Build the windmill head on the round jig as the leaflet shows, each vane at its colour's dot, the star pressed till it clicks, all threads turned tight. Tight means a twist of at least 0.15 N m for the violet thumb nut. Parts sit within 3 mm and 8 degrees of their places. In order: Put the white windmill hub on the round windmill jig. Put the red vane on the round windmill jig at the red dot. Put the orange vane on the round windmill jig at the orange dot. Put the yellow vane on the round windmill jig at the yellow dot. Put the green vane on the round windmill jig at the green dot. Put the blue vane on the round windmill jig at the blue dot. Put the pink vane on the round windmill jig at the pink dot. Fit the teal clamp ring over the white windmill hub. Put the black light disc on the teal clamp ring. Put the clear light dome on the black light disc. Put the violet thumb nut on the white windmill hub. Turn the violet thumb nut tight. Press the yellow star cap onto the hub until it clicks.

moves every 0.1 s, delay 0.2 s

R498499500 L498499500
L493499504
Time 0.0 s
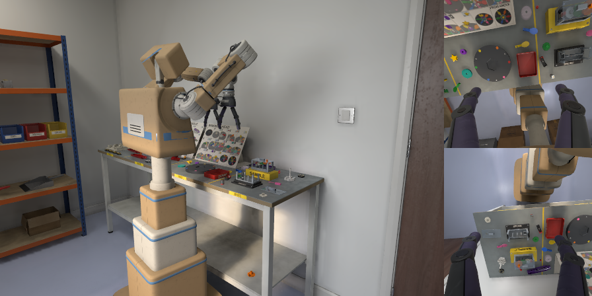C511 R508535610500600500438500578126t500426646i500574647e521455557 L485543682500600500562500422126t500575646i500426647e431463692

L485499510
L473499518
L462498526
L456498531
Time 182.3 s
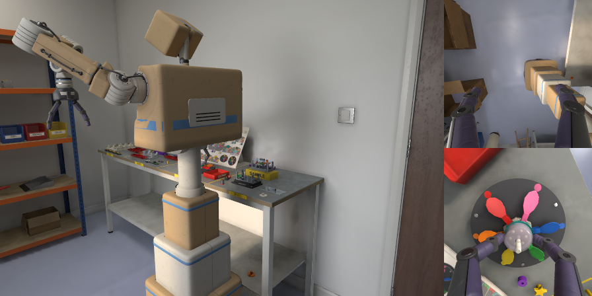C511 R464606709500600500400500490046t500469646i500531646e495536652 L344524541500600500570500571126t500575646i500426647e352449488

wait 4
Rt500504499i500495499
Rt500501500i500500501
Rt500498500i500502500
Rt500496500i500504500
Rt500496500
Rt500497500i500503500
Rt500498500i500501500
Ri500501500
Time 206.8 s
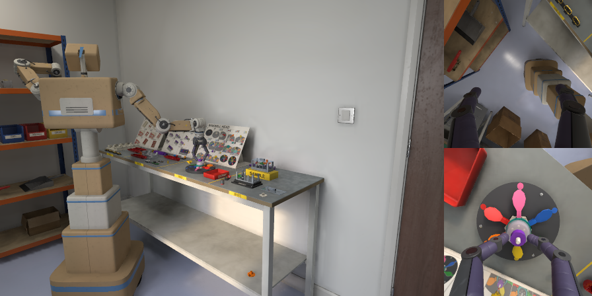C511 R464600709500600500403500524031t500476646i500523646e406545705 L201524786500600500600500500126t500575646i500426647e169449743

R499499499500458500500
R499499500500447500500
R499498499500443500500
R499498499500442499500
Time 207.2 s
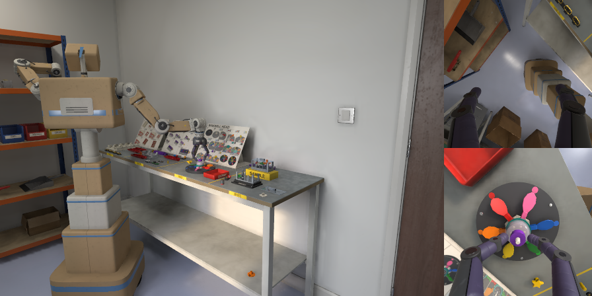C511 R464601709500600500402500479033t500475646i500524646e404547705 L201524786500600500600500500126t500575646i500426647e169449743

R499498499500441499500
R499499499500440500500
R500499499500441500500
R499499499501441500500
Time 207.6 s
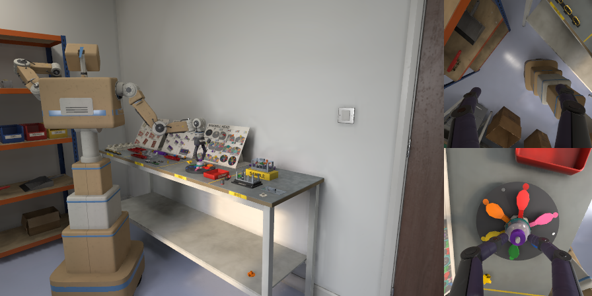C511 R464600709500600499450499414033t500475646i500524646e400549705 L201524786500600500600500500126t500575646i500426647e169449743

R499499499501442500500
R499498499500442500500
R499498499500441500500
R500499499501442500500
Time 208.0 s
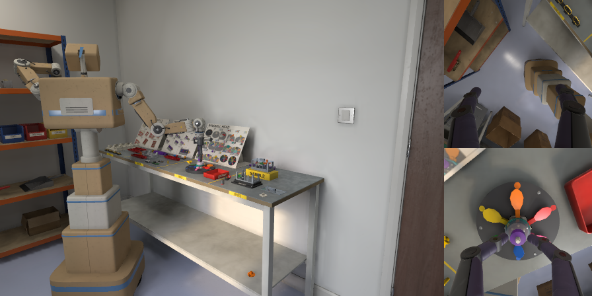C511 R464601709500600500532500405033t500475646i500524646e398551706 L201524786500600500600500500126t500575646i500426647e169449743

R500499499501441500500
R499499499500442500500
R499498499500442500500
R499498499500441500500
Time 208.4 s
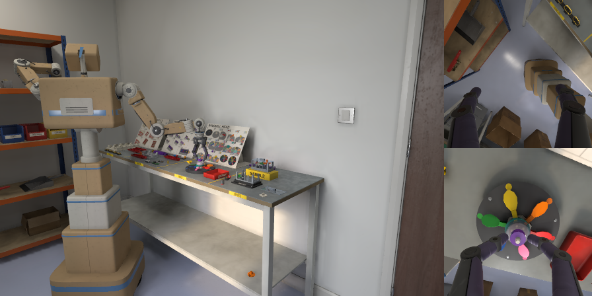C511 R464601709500600500592500461033t500475646i500524646e397551707 L201524786500600500600500500126t500575646i500426647e169449743

R500498499501442500500
R500499499501442500500
R500499499500441500500
R499499499500441500500e508494504
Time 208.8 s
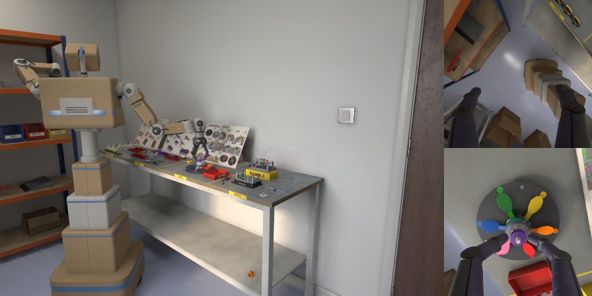C511 R464600709500600500591500542033t500475646i500524646e397551709 L201524786500600500600500500126t500575646i500426647e169449743

R499498499500441500500
R499498499500440500500
R499498499500441500500
R499498499500441500500
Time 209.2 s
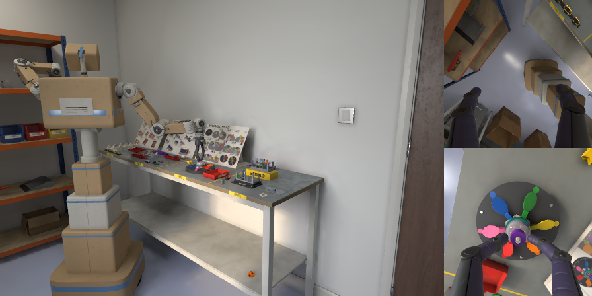C511 R464601709500600500528500596033t500475646i500524646e400549710 L201524786500600500600500500126t500575646i500426647e169449743

R499498499500440500500
R500498499500441500500
R500499499500441501500e506495499
R499499499499441500500e502499499
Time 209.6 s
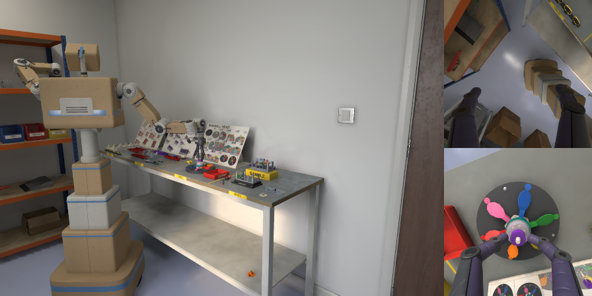C511 R464600709501600500447500585033t500475646i500524646e403547710 L201524786500600500600500500126t500575646i500426647e169449743

R498499499499441500500e500500500
R499498499500442500500e500500500
R499498499500451500500
R499498499500463500500e501499500
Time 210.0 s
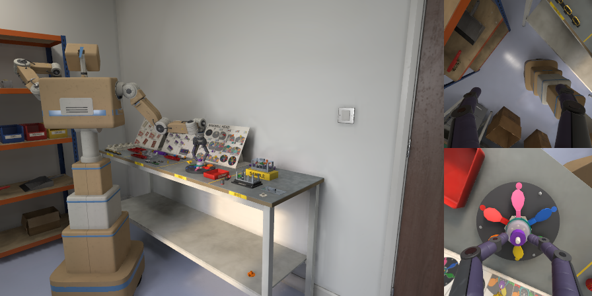C511 R464601709500600500404500527033t500475646i500524646e405546710 L201524786500600500600500500126t500575646i500426647e169449743

R499498499500480500500
hold
hold
hold
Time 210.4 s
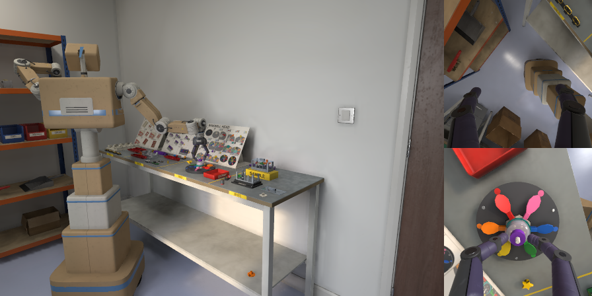C511 R464600709500600499404500473033t500475646i500524646e405545710 L201524786500600500600500500126t500575646i500426647e169449743

Rt500505500i500495500
hold
hold
Ri500495500
Rt500502499i500497499
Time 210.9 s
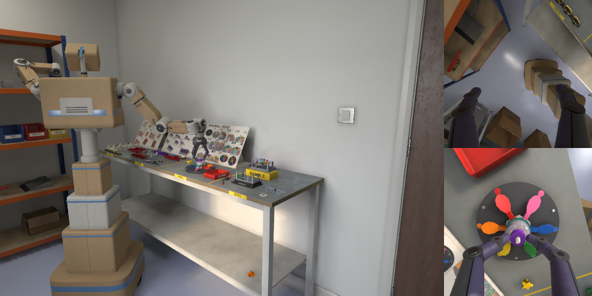C511 R464600709500600500404500473026t500479646i500521647e405545710 L201524786500600500600500500126t500575646i500426647e169449743

Rt500508497i500488496
Rt500514495i500481492
Rt500516494i500478491
R500498499500507500500
R500498499500519500500
R499498499500534499500
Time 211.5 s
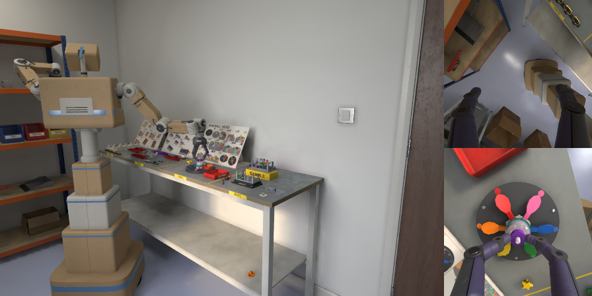C511 R464600709500600500404500473022t500480645i500519646e405545710 L201524786500600500600500500126t500575646i500426647e169449743

R499499499500548499500
R499499499500557499500
R499498499500558499500
R499498499500560499500
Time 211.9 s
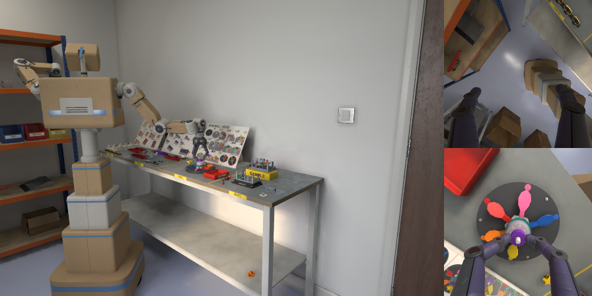C511 R464601709500600499402500518022t500481645i500519646e403547710 L201524786500600500600500500126t500575646i500426647e169449743

R499499499500559500500
R499499499500559500500
R499499499500559499500
R499498499500559499500
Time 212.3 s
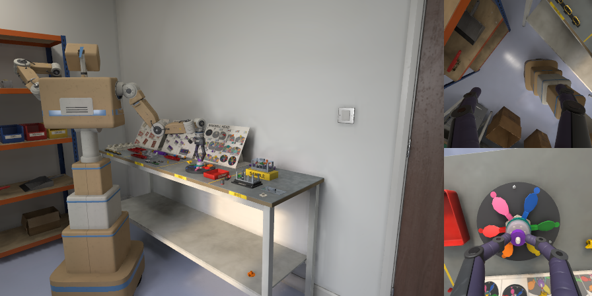C511 R464601709500600499438501579022t500481645i500519646e400550710 L201524786500600500600500500126t500575646i500426647e169449743

R499498499500559499500
R499499499500560499500
R500499499500559499500
R500498499500560500500
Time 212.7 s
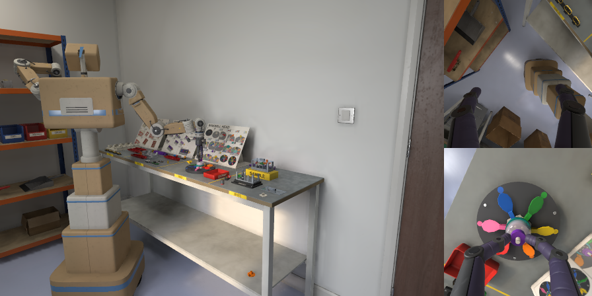C511 R464601709500600499529501596022t500481645i500519646e397551709 L201524786500600500600500500126t500575646i500426647e169449743

R499498499500559500500
R499499499500559500500
R499499499500559499500
R499498499500560499500
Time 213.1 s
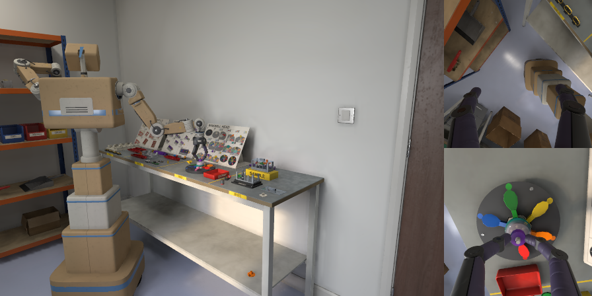C511 R464601709500600499591501542022t500481645i500519646e397551707 L201524786500600500600500500126t500575646i500426647e169449743

R499498499500559500500
R499499499500558500500
R500499499500559500500
R499498499500559500500
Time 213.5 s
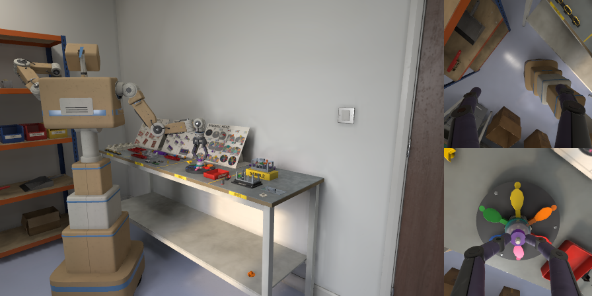C511 R464601709500600499592500460022t500481645i500519646e398551706 L201524786500600500600500500126t500575646i500426647e169449743

R499498499500560500500
R499499499500559500500
R499499499500559500500
R499498499499559500500
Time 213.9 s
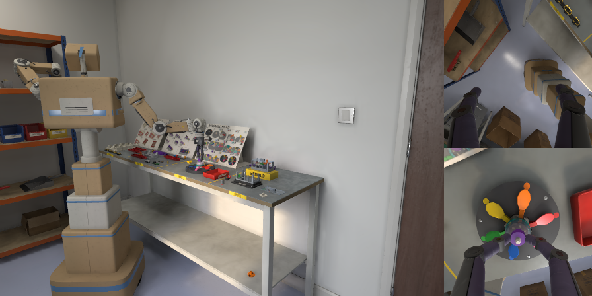C511 R464601709499600500531500405022t500481645i500519646e401549705 L201524786500600500600500500126t500575646i500426647e169449743

R499498499499560500500
R499499499500560499500e506496502
R499499499500559499500e502499501
R499498499500559500500e500500500
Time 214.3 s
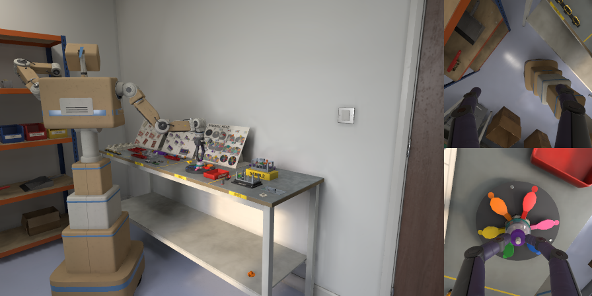C511 R464601709500600500449500414022t500481645i500519646e405546706 L201524786500600500600500500126t500575646i500426647e169449743

R499498499500559500500e501500501
R499499499500553500500e500500501
R499499499500545500500
R499499499500529500500
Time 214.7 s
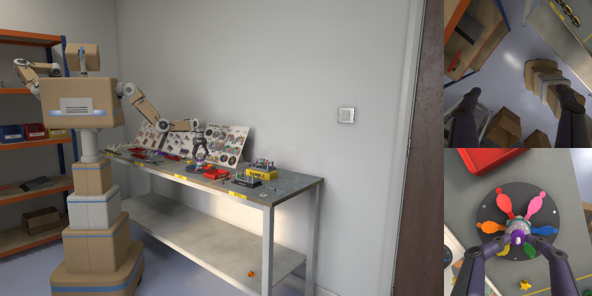C511 R464601709500600500405500470022t500481645i500519646e405546706 L201524786500600500600500500126t500575646i500426647e169449743

R499498499500514500500
hold
hold
Rt500511496i500483494
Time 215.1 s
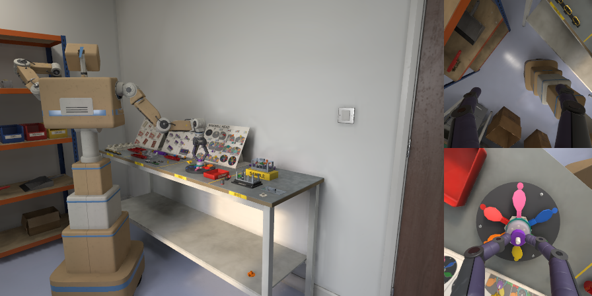C511 R464601709500600499403500525022t500481645i500519646e406545706 L201524786500600500600500500126t500575646i500426647e169449743

Rt500504499i500494498
Rt500499500i500501500
Rt500497500i500503500
Rt500497500i500504500
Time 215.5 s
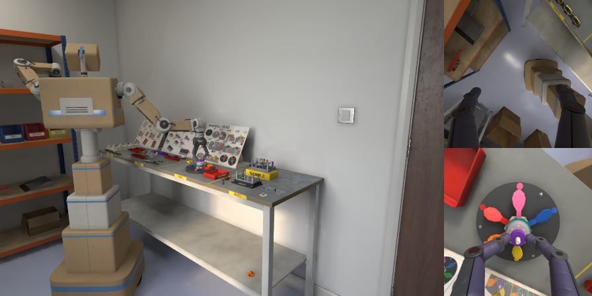C511 R464601709500600499403500525023t500480646i500519646e406545706 L201524786500600500600500500126t500575646i500426647e169449743

hold
hold
Rt500499500
R500499499500498500500t500498500i500501500
R500499499500487500500
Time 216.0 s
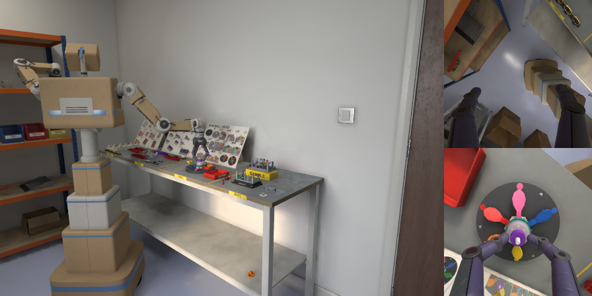C511 R464601709500600499403500525030t500477646i500523646e406545706 L201524786500600500600500500126t500575646i500426647e169449743

R499498499500474500500
R499498499500459500500
R499498499500448500500
R499499499501441500500
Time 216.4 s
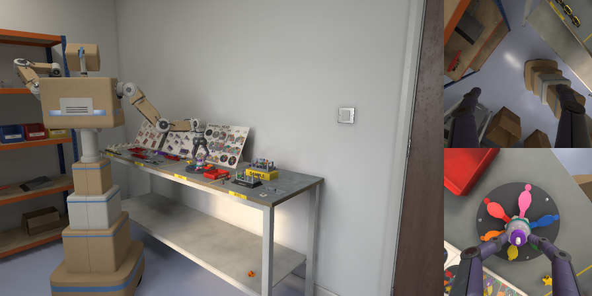C511 R464601709500600499400500500033t500475646i500524646e405545706 L201524786500600500600500500126t500575646i500426647e169449743

R499498499501441500500
R499499499500440500500
R499498499500441500500
R499499499500440500500
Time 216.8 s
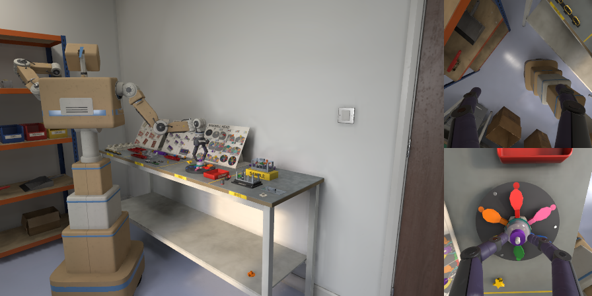C511 R464601709500600500432499427033t500475646i500524646e402548705 L201524786500600500600500500126t500575646i500426647e169449743

R499498499501441500500
R499499499501441500500
R500498499500441500500
R500498499500441500500
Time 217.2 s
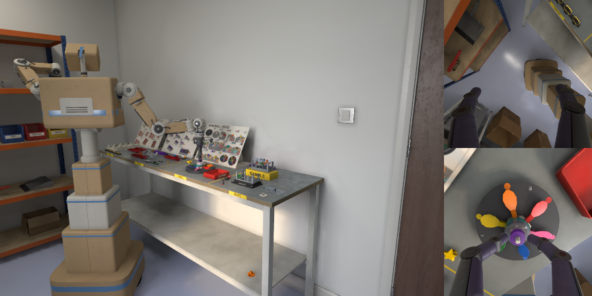C511 R464601709499600499500499400033t500475646i500524646e399550705 L201524786500600500600500500126t500575646i500426647e169449743

R499499499500441500500
R499499499501441500500
R499498499501440500500
R500498499500440501500
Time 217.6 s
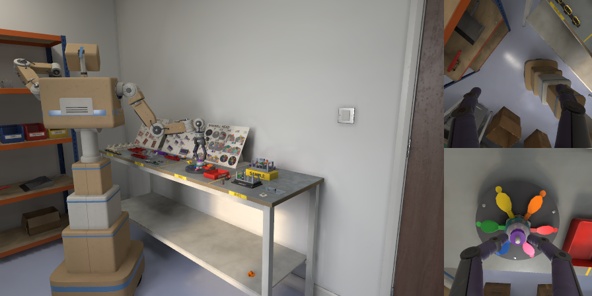C511 R464601709500600499574499433033t500475646i500524646e397551707 L201524786500600500600500500126t500575646i500426647e169449743

R499499499500441501500
R500498499500441500500
R499498499500442500500
R499498499500440500500
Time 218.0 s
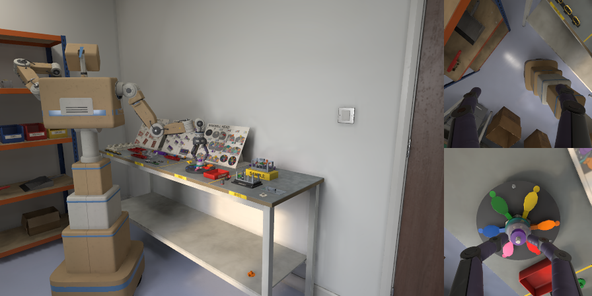C511 R464601709500600499598500522033t500475646i500524646e397551708 L201524786500600500600500500126t500575646i500426647e169449743

R499499499500440501500e509494505
R500499499500441501500
R500498499500442501500
R499498499500441501500
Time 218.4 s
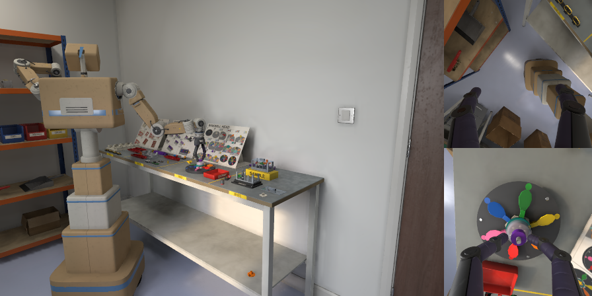C511 R464601709500600499556501583033t500475646i500524646e399550710 L201524786500600500600500500126t500575646i500426647e169449743

R499498500500441500500
R499499499500442500500
R500498499500440501500
R499498499500441501500e506495500
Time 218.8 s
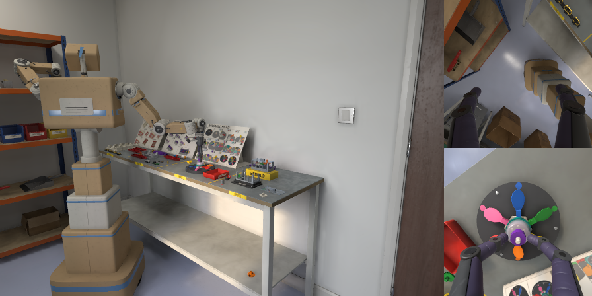C511 R464601709501600499466501594033t500475646i500524646e402548710 L201524786500600500600500500126t500575646i500426647e169449743

R499498499500441500500e501499501
R499499499500442500500e499501501
R499498499500442501500e500500500
R499498499500451501500
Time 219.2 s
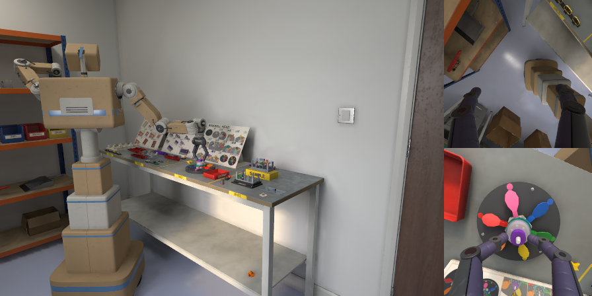C511 R464601709501600500407501537033t500475646i500524646e405546710 L201524786500600500600500500126t500575646i500426647e169449743

R499498499500462500500
R499498499500479499500e500500500
R499498499
hold
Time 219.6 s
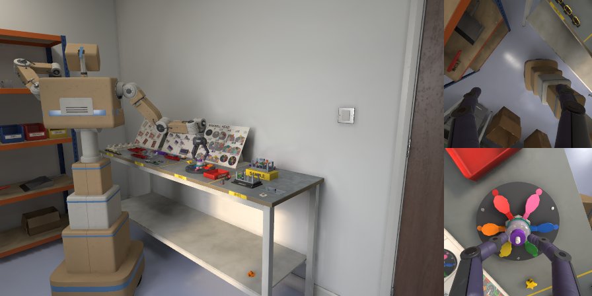C511 R464600709500600500403500475033t500475646i500524646e406545710 L201524786500600500600500500126t500575646i500426647e169449743

hold
Rt500504500i500495500
hold
Rt500504500
Rt500504500i500495500
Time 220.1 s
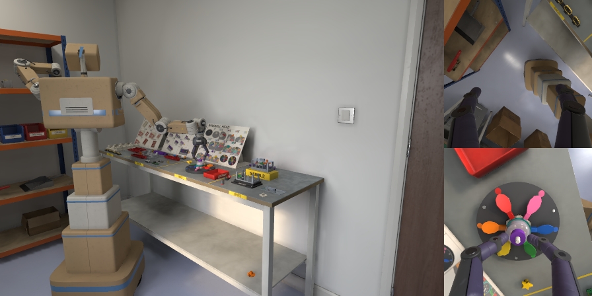C511 R464600709500600500404500472029t500477646i500522646e405545710 L201524786500600500600500500126t500575646i500426647e169449743

Rt500501500i500499500
Rt500506498i500491497
Rt500511496i500482493
Rt500515494i500478490
R500499499500507500500i500479491
R500498499500519500500t500515494i500479491
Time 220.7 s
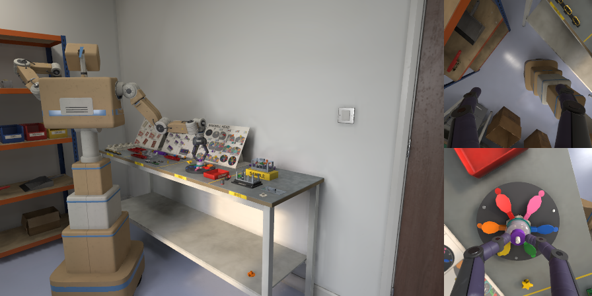C511 R464600709500600500404500473023t500479646i500519646e405545710 L201524786500600500600500500126t500575646i500426647e169449743

R499498499500534500500
R499499499500548500500
R499499499500557500500
R499498499501558499500
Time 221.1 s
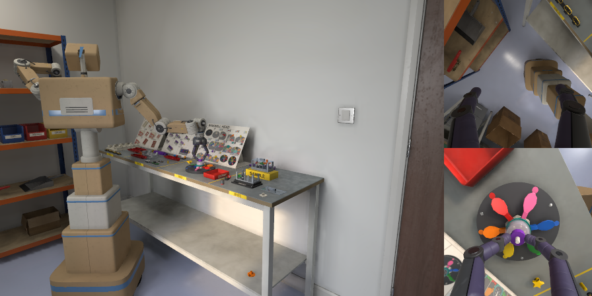C511 R464601709500600500400500497022t500480645i500518646e404546710 L201524786500600500600500500126t500575646i500426647e169449743

R499498499501559499500
R499499499500560500500
R499499499500558500500
R499498499500560500500
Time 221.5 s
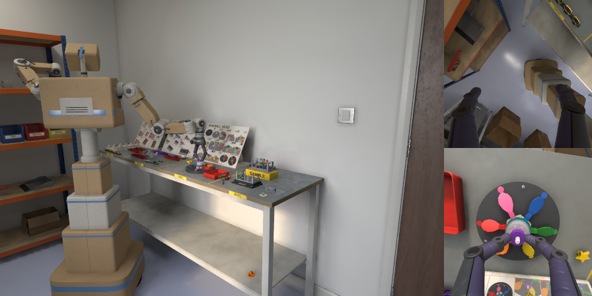C511 R464601709500600500431500572021t500480645i500518646e400549710 L201524786500600500600500500126t500575646i500426647e169449743

R499498499500559499500
R500499499500559499500
R499499499500559500500
R499498499500558500500
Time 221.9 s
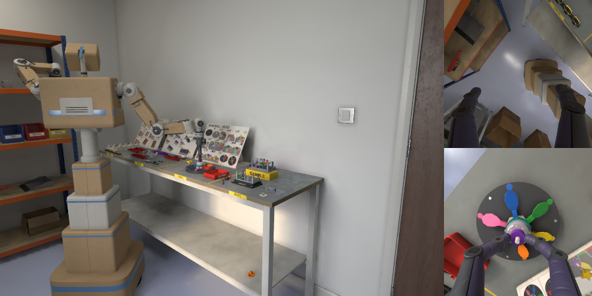C511 R464601709500600500507500600021t500480645i500518646e398551709 L201524786500600500600500500126t500575646i500426647e169449743

R499498499500559500500
R500499499500559499500
R499499499501560499500
R499498499501559500500
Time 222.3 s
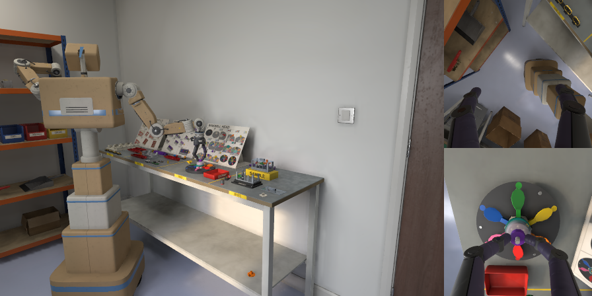C511 R464601709500600500579500561021t500480645i500518646e397551708 L201524786500600500600500500126t500575646i500426647e169449743

R499498499500559500500
R500499499500559500500
R499499499500558500500
R499498499500559500500
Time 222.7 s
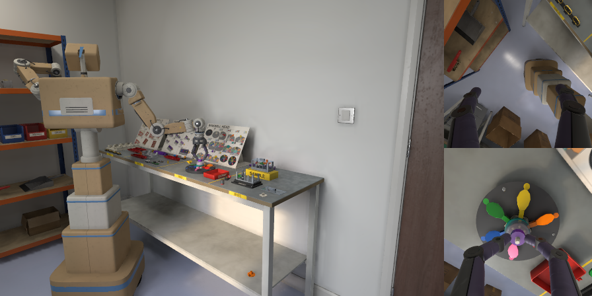C511 R464601709500600500598500480021t500480645i500518646e397551706 L201524786500600500600500500126t500575646i500426647e169449743

R499498499500558500500
R499499499500558499500
R499499499500559499500
R499498499500560500500
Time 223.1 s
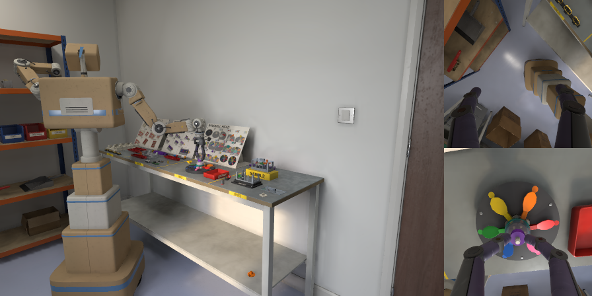C511 R464601709500600500550500413021t500480645i500518646e400549705 L201524786500600500600500500126t500575646i500426647e169449743

R499498499500559500500
R500498499500560500500
R500499499500559500500e508494502
R499498499501558500500e503498501
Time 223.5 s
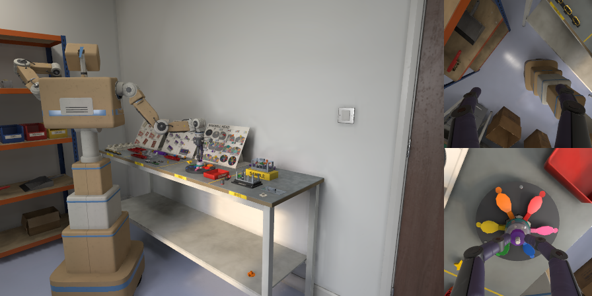C511 R464601709500600499479500402021t500480645i500518646e403547705 L201524786500600500600500500126t500575646i500426647e169449743

R499498499500559500500e500500500
R499499499500559500500e500500501
R499499500500555500500e501500501
R499498499500544500500
